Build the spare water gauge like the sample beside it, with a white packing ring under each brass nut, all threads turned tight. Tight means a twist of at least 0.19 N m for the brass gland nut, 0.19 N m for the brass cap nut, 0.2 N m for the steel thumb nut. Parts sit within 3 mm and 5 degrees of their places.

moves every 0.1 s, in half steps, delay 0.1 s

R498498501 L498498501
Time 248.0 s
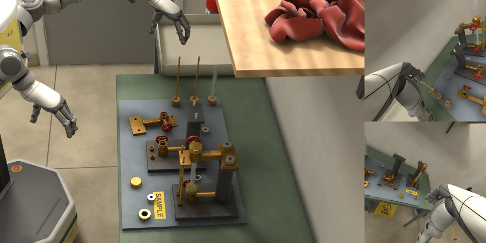C543 R422784551500600500595500468104t509490633i525612635m507613635r489613631e344770503 L502783664500600500405500532104t509510633i525388635m507387635r489387631e462778747

Li499500500m500502500
Li497500500m499521498r499511501
Li494500500m498547484r499545493
Li493500500m500558458r500563468
Lm501542454r501554444
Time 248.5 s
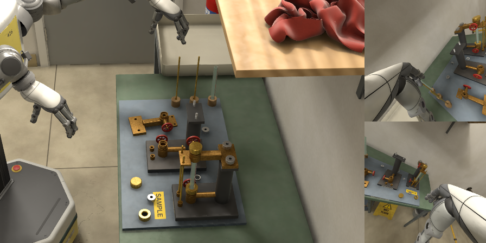C543 R423784551500600500595500468104t509490633i525612635m507613635r489613631e344770503 L502783664500600500405500532088t509510633i520388635m505423627r487417629e462778747

Li497500500m502518467r502525450
Lr501505472
Lm500501493
Lt500498501i500503501m500500495r500500497
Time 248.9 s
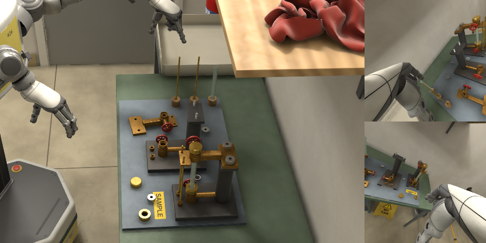C543 R423783551500600500595500468104t509490633i525612635m507613635r489613631e344770503 L502783664500600500405500532073t509510633i516388634m507453585r489457573e462778747

R489498509500496500500 Lt501494501i500507501m500500496
R475496517500488500500 Lt501491501i500510501
R454490529500478500500 Lt502490500i500510500
R432488542500466500500 Lt501493500i500510500
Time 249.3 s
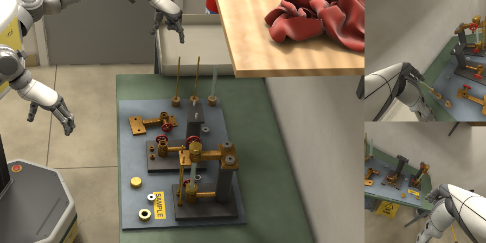C543 R418783555500600500597500477104t509490633i525612635m507613635r489613631e339769503 L502783664500600500405500532060t510502635i516399636m507453580r489457571e462778747

R414486554500456500500 Li500510497
R403484560500450500500e439506503 Lt501498499i500511493
R405484559501450502500e464526498 Lt501494499i500510490
R414486554501454502500 L499500503t502491496i500509491
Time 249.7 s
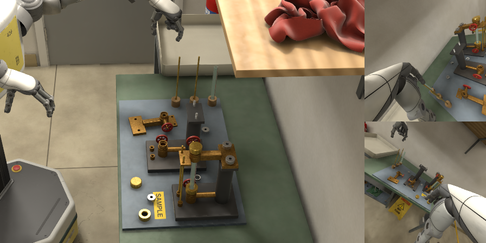C543 R400780565501600499600499507104t509490633i525612635m507613635r489613631e328768503 L502782664500600500405500532049t511497634i516412631m507453580r489457571e462778747

R433490543501464502500 Lt502490493i500509495
R453492531502474503500 Lt502490490i500504498
R472496519502486503500 Lt502490492i500503500
R486498508 Lt502490495i500503500
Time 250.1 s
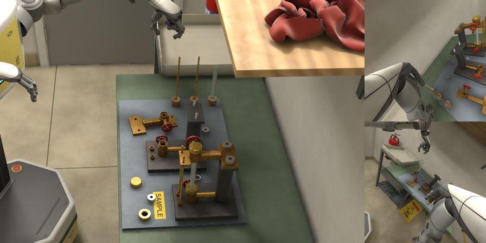C543 R388778573501600499595499531104t509490633i525612635m507613635r489613631e328774502 L502783664500600500405500532031t514484626i517421624m507453580r489457571e462778747

R495498503501498502500 Lt500498503i501505499m500500499
Lt500490501i503515495m500500497r500500497
Lt500503499i500501500m500500501r501500500
Lt500501496i499496501m500500501r500500501
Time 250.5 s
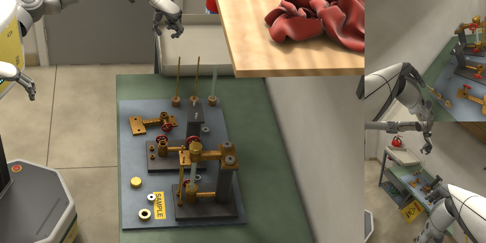C543 R387778573500600500595500532104t509490633i525612635m507613635r489613631e329775502 L502783664500600500405500532017t515475625i519431621m507453578r489457570e462778747

hold
R495498503 L495498503t500498499
Lt500491499i501508498m500500499r500500499
R498498504 L498498504t501482496i503517494m500500496r500500497
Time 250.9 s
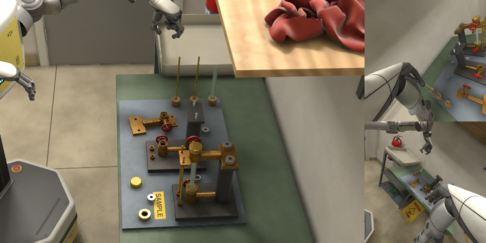C543 R387778573500600500595500532104t509490633i525612635m507613635r489613631e329775502 L502783664500600500405500532023t515477622i517424623m507453580r489457572e462778747

Lt500499500i500499500m500500501r501500500
Li499492502m500500502r500500501
hold
hold
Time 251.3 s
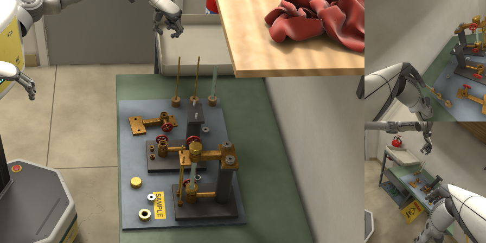C543 R387778574500600500595500532104t509490633i525612635m507613635r489613631e329775502 L502783664500600500405500532017t516473621i518426623m507453580r489457571e462778747

R498508501e498510501 L498508501e502510499
R498526501e498528501 L498524501e502526499
R498540501e500542500 L499540503e501544497
R498544501e500546500 L499544503e501548497
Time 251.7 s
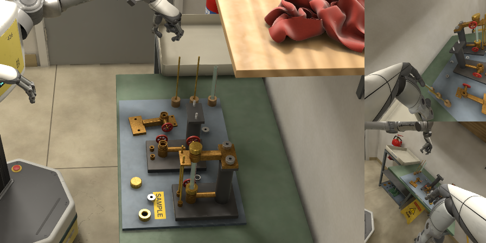C543 R387782574500600500595500532104t509490633i525612635m507613635r489613631e329778502 L502787664500600500405500532020t516475622i517424623m507453580r489457571e461781747

R497540502e500542500 L498540501e501544497
R497526502e500528500 L497526502e502530496
R497510502
hold
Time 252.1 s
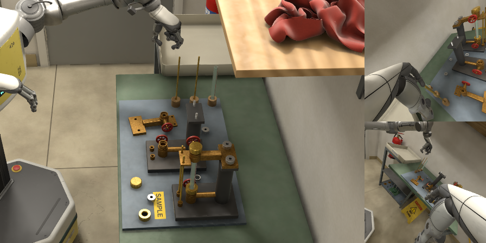C543 R387790573500600500595500532104t509490633i525612635m507613635r489613631e328786502 L502794664500600500405500532020t516475622i517424623m507453580r489457571e462790747

hold
hold
B500499501
B502495504
B505487509
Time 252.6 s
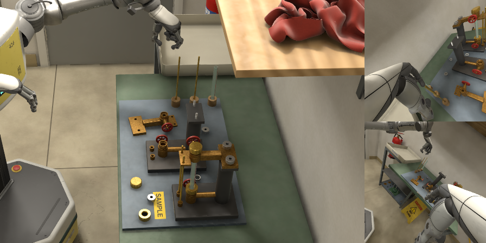C543 R387790574500600500595500532104t509490633i525612635m507613635r489613631e329786502 L502794664500600500405500532020t516475622i517424623m507453580r489457571e461790747

R499500498 B509477515
B512468521
B515461527
B518454532
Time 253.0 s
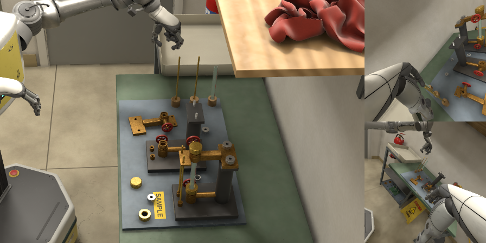C543 R391789567500600500593500536104t509490633i525612635m507613635r489613631e336786492 L502794663500600500404500528020t516475622i517424623m507453580r489457571e458790743

B520448536
B522444539
B524441542
B526438543
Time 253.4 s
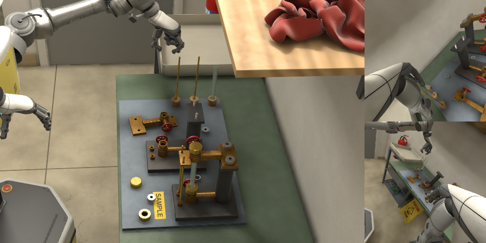C543 R402790549500600500589500546104t509490633i525612635m507613635r489613631e355786470 L502794656500600500402500517020t516475622i517424623m507453580r489457571e450790732

B526437544
B525437544
B524439542
B523442540
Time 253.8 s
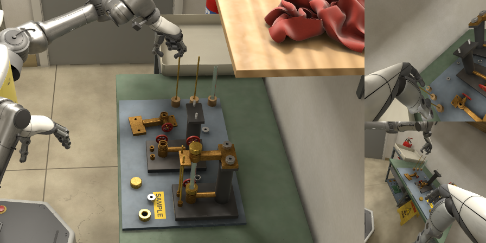C543 R419790530500600500582500557104t509490633i525612635m507613635r489613631e383786445 L504794649500600500400500504020t516475622i517424623m507453580r489457571e442790718

B522446538
B520451534
B517458529
B513465524
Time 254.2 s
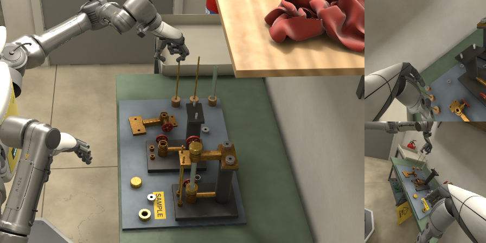C543 R438790513500600500574500567104t509490633i525612635m507613635r489613631e415786423 L507794642500600500400500491020t516475622i517424623m507453580r489457571e436790702

B510473519
B507482513
B503491506
hold
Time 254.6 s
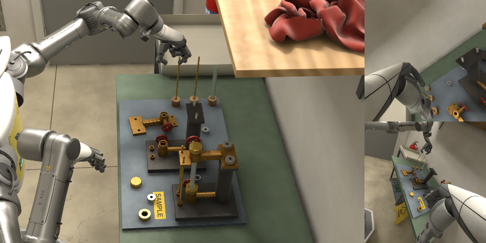C543 R445790507500600500571500571104t509490633i525612635m507613635r489613631e424786418 L507794640500600500401500487020t516475622i517424623m507453580r489457571e434790697

hold
hold
hold
hold
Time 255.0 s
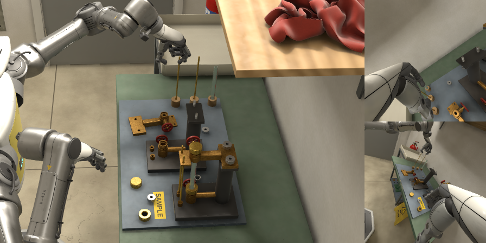C543 R445790508500600500570500571104t509490633i525612635m507613635r489613631e425786418 L507794641500600500401500486020t516475622i517424623m507453580r489457571e434790697

L500498496
L506496483498504501500
L520496459498508504500e530482471
L534494427499512505500e541466458
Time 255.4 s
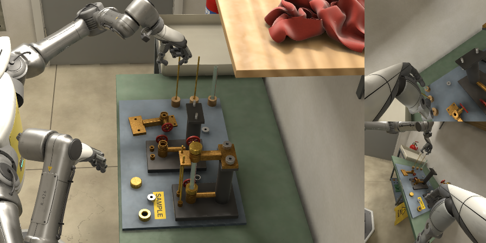C543 R445790508500600500570500571104t509490633i525612635m507613635r489613631e425786418 L508794639499600500401499487020t516475622i517424623m507453580r489457571e436790695

L543490399500514504500e555452436
L547486376500516504500e562442419
L546480363502516503500e560428403
L541476359505514501500e550418395
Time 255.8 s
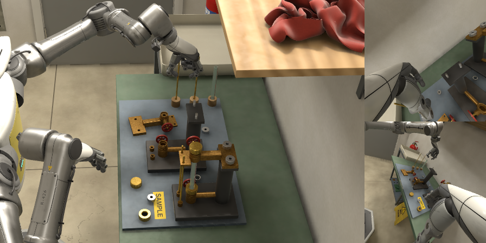C543 R445790508500600500571500571104t509490633i525612635m507613635r489613631e425786418 L518793618494600500400494498020t516475622i517424623m507453580r489457571e447779682

L538474361511512498500e540410385
L532470371513510495500e526410384
L525466387511508491500e512416389
L519466408510504490500e501426401
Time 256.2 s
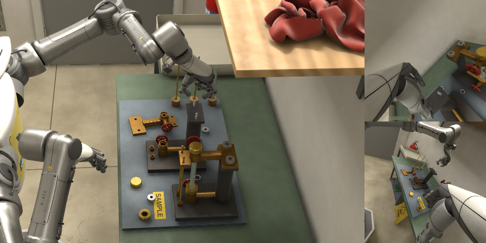C543 R445790507500600500570500571104t509490633i525612635m507613635r489613631e425786418 L527788589493599508400493506020t516475622i517424623m507453580r489457571e456760658

L514468432512502489500e495440415
L510472453507500489500e494456437
L506480474504500491500e494474462
hold
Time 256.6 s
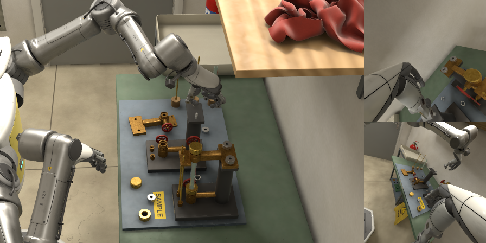C543 R445790507500600500570500571104t509490633i525612635m507613635r489613631e425786418 L532781572500599517400499508020t516475622i517424623m507453580r489457571e455745638

L498496501
hold
hold
L497482499
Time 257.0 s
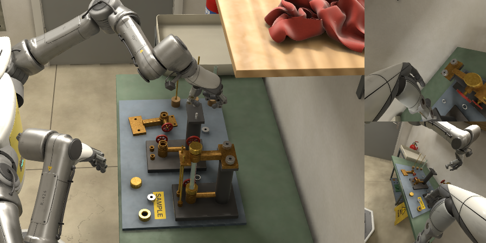C543 R445790508500600500570500571104t509490633i525612635m507613635r489613631e425786418 L532780571501598517400500508020t516475622i517424623m507453580r489457571e455745638

L505464497
L533458490
L561462481
L580482475
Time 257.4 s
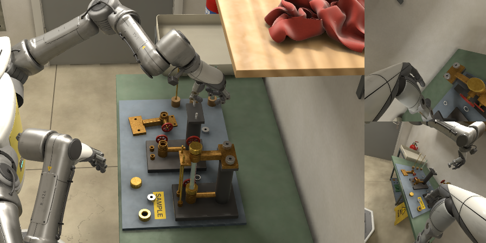C543 R445790508500600500570500571104t509490633i525612635m507613635r489613631e425786418 L535774570501599517400500508020t516475622i517424623m507453580r489457571e455744633

L585504472
L555516483
L490520506e503502521
L436522525e495482593
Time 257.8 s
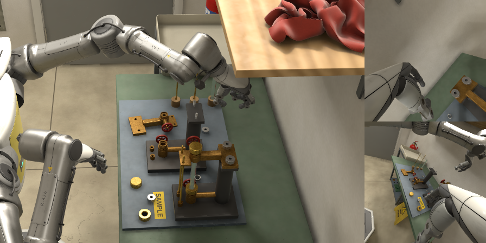C543 R445790507500600500571500571104t509490633i525612635m507613635r489613631e425786418 L551774564500599517400499508020t516475622i517424623m507453580r489457571e458750612

L408534537e491486613
L406552533e491498602
L436582521e501520571
L468608509e513542543
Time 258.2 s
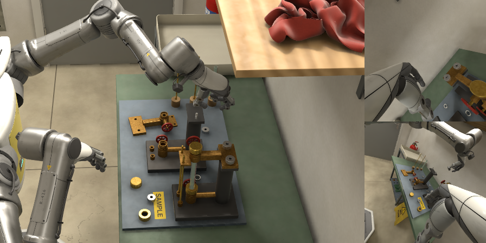C543 R445789508500600500570500571104t509490633i525612635m507613635r489613631e425786418 L535782570503598517400502508020t516475622i517424623m507453580r489457571e456746636

L488622503e521554525
L493622504e524558514
L495620503e524562509
L495618503e524564505
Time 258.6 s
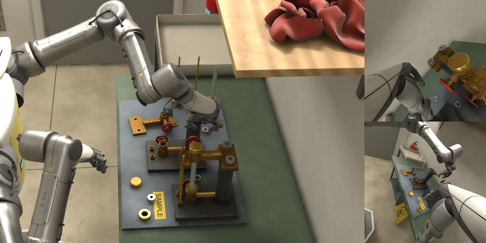C543 R445790507500600500570500571104t509490633i525612635m507613635r489613631e425786418 L531807571502598518400501508020t516475622i517424623m507453580r489457571e459756643

L497620502e523568503
L498618501e521570500
L498612501e519568496
L497598502e514560497
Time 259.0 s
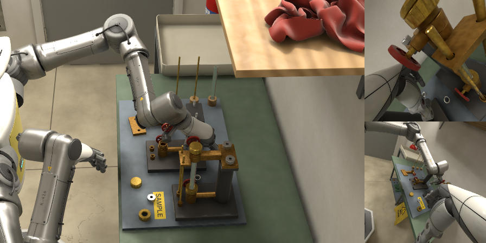C543 R445790507500600500570500571104t509490633i525612635m507613635r489613631e425786418 L531833571501598518400500508020t516475622i517424623m507453580r489457571e464770644

L495570503
L497544502
L498520501
hold
